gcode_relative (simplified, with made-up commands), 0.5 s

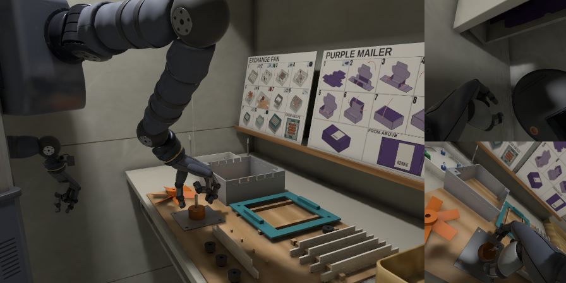R 211 -393 856, 0 0 -100, 85 -53 0, 58, tips 15 10 125, 24 83 126, 6 83 125, -10 40 66, -21 39 60. L 155 129 737, -40 4 -91, -92 -3 40, 10, tips 15 -29 125, 15 -64 125, 6 -44 74, -10 -40 66, -22 -39 60. Base. Camera -427 -875 1189, 81 54 -22, 55 -83 -3

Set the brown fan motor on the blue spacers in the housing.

T1 G91 G1 X0.6 Y0.5 Z-21.2 A0.0 B0.0 C0.0 S47.3
T1 M100 (thumb) -0.7 5.9 0.0
T1 M100 (index) 0.0 -6.3 0.0
T1 M100 (middle) -0.8 -6.7 0.1
T2 G91 G1 X0.0 Y0.0 Z0.0 A0.0 B0.0 C0.0 S10.1
